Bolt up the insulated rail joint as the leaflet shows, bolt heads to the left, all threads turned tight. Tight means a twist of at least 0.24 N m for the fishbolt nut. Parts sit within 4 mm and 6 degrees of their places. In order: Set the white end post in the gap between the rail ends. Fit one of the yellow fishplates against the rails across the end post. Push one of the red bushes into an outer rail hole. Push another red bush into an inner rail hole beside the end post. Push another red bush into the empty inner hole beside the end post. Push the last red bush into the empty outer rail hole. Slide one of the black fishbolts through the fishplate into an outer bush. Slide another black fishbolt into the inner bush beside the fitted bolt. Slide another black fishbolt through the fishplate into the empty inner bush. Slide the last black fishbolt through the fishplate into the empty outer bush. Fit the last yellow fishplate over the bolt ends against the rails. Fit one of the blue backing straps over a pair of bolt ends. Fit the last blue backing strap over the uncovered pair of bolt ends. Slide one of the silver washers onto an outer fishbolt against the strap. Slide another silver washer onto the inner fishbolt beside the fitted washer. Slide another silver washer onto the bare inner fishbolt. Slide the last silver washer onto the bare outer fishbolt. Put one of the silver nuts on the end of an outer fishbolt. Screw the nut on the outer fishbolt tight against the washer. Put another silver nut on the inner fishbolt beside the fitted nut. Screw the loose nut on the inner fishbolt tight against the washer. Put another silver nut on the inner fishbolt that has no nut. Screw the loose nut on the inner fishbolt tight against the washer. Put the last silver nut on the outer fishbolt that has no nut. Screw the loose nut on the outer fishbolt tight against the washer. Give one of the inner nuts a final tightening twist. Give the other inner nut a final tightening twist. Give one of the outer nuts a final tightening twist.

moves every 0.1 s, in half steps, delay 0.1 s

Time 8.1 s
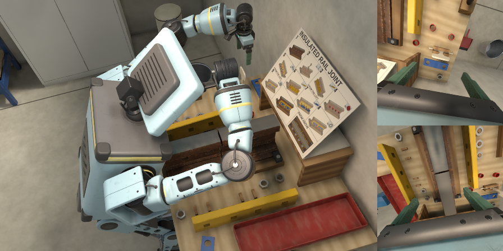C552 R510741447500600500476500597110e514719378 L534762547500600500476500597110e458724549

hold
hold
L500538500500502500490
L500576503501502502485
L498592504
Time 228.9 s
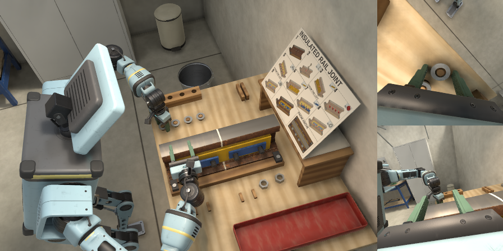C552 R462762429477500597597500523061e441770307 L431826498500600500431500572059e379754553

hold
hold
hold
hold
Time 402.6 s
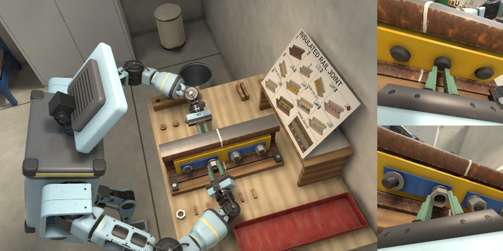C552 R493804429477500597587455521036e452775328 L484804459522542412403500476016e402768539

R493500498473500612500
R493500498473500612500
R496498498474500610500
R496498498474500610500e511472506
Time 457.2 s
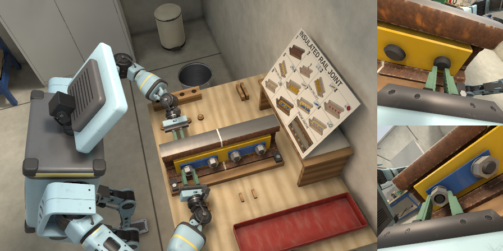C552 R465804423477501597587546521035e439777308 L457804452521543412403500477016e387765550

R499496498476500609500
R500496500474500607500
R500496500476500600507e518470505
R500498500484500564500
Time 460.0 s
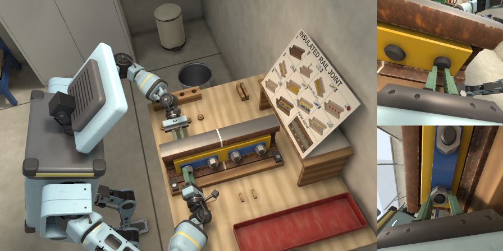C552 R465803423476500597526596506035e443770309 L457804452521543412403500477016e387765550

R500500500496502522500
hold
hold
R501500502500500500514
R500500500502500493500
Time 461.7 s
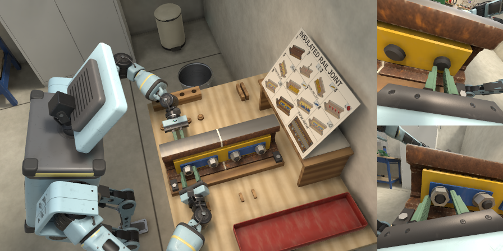C552 R466804423476500597586453521049e436783309 L457804452521543412403500477016e387765550

R497500500492500542500
R496500498480500587500e514472495
R496500498474500607492
R496500498474500610500
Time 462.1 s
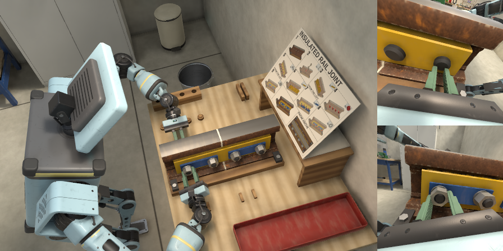C552 R466804423476500597594473523036e437782309 L457804452521543412403500477016e387765550

R496498498474500607500
R497498500474500607500e518468500
R497496500476500609500
R497496500474500607500
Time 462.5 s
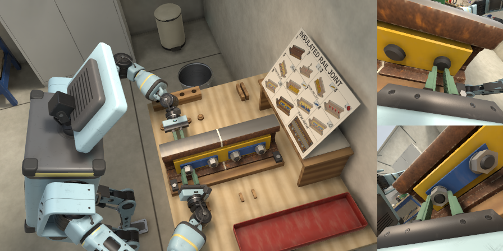C552 R465804423476500597582554520035e440775309 L457804452521543412403500477016e387765550

R500496500474500607500e518468505
R500496500476500600507
R500498500484500564500
R500500500496502517513
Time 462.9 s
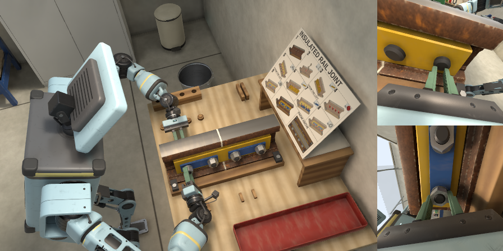C552 R464803423476500597517598504036e444769310 L457804452521543412403500477016e387764550

R500500500510502460500
R502502499521500415500e489524496
R503504497525500395500
R503504497527500391500
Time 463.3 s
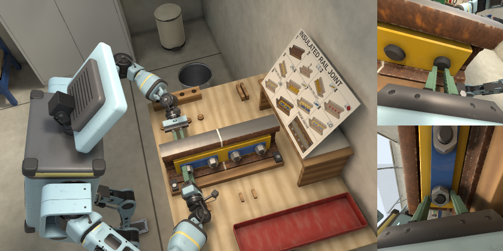C552 R464803424477500597538592509049e443771309 L457804452521543412403500477016e387765550

R503502497527500391500e483528499
R502502499527500391500
R503502500528502393500
R504504499527502394500e484530500
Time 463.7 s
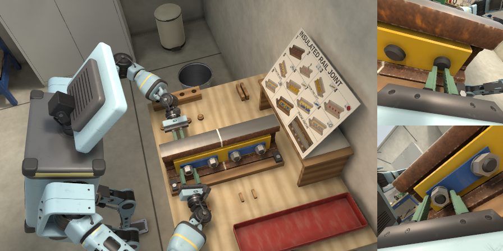C552 R465804424476500597592531523049e439777309 L457804452521543412403500477016e387764550

R504500499526500393500
R503498497524500400481
R502500499517500437500
R500500500505500485500
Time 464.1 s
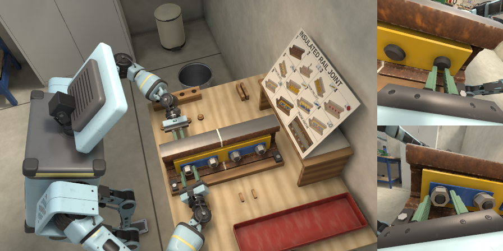C552 R466804424476500597586453521040e436784309 L457804452521543412403500477016e387765550

R499502498489500542500e509484498
R496502498479500588500
R496502498474500607492e517468495
R496500498473500609500
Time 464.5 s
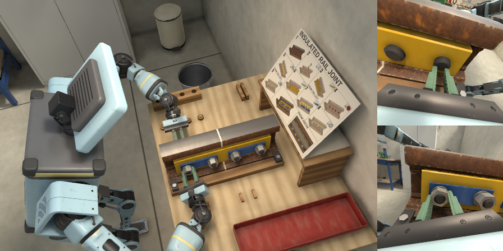C552 R465804424476500597594474523036e437782309 L457804452521543412403500477016e387765550

R496500498474500607500
R497498500474500607500e517470501
R497498500474500607500
R497498500474500607500
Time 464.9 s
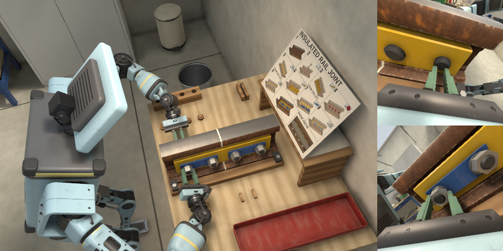C552 R465804423476500597582554520035e441775309 L457804452521543412403500477016e387765550

R498496501474500610500e518466503
R500498500475500602500
R500498500486500563500
R500500500496502522500
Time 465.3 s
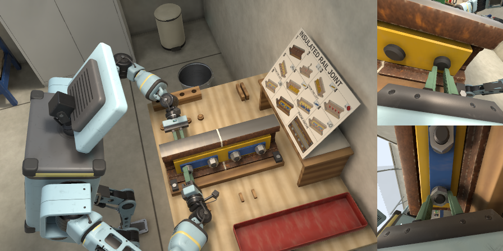C552 R464803423476500597517598504035e444768310 L457804452521543412403500477016e387765550

hold
hold
R500500500500500500513
R500500500502500493500
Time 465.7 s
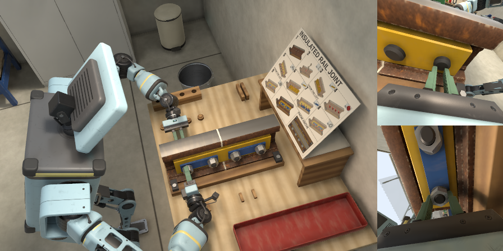C552 R464803423476500597507600502035e445768310 L457804452521543412403500477016e387765550

R500502500511502455500
R502502499523502414500
R503502497525500395500e486528496
R503502497526500393500
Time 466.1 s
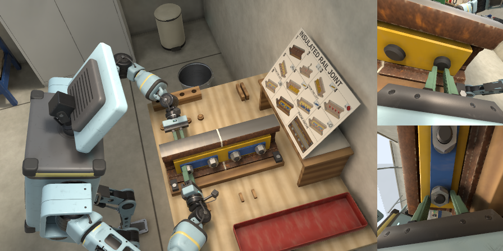C552 R464803424477500597539592509048e443771309 L457804452521543412403500477016e387765550

R503502497527502391500e483528499
R503504497527502391500
R503502500526500393500
R503502500527500394500e486530502
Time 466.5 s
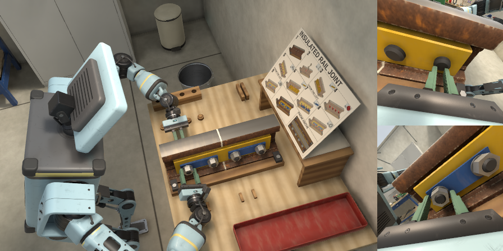C552 R465804424477500597592531522048e439777309 L457804452521543412403500477016e387764550

R504500499527500394500
R503500497524500400481
R502498499516500436500
R500500500505500485500
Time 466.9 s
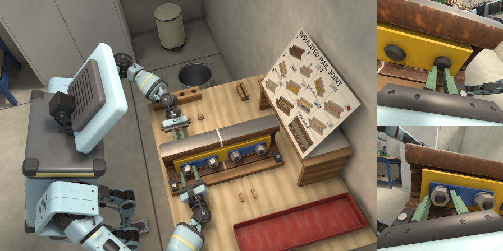C552 R465804424476500597586453521048e436784309 L457804452521543412403500477016e387765550

R497502500492500542500
R496502498480500587500e516472497
R496500498474500607492
R496500498474500610500
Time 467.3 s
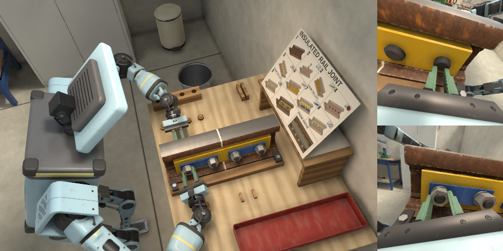C552 R465804424476500597594473523036e437782309 L457804452521543412403500477016e387765550

R496498498474500610500
R497498500474500607500e518468500
R497498500474500607500
R497496500476500609500
